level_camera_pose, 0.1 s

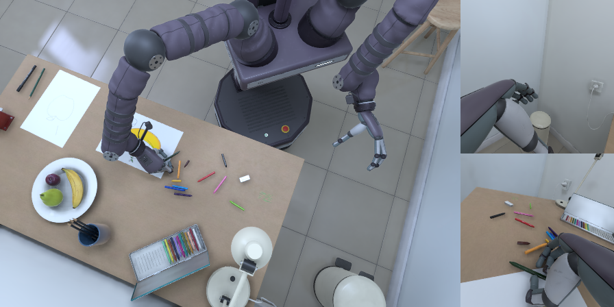R -255 1106 259, 27 94 19, 54 2 -84, 6, tips 16 26 122, 16 59 123, 7 35 80, -9 32 70, -22 32 63. L 407 923 232, -35 67 -66, -70 28 66, 114, tips 15 24 137, 21 -109 141, 4 -109 141, -13 -110 136, -28 -111 118. Camera 1102, -1 97 25, 100 1 0
R436776315527594519554502416006t500500500i500500500m500500500r500500500l500500500 L602731308465567434430528566114t500500500i500500500m500500500r500500500l500500500

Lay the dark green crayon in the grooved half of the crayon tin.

R436777315527594519554502416000t501505500i501495500l499500500 L602731308465566434430528566114
